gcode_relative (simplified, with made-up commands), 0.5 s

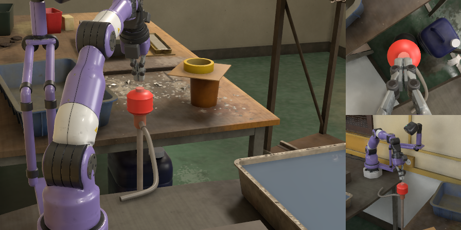R 234 422 212, 18 33 -93, 88 -48 0, 0. Camera -96 -779 606, 31 88 -37, 95 -32 2

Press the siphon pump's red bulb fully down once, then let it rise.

G91 G1 X-24.4 Y-45.1 Z55.1 A0.2 B0.0 C-0.1 S80.0
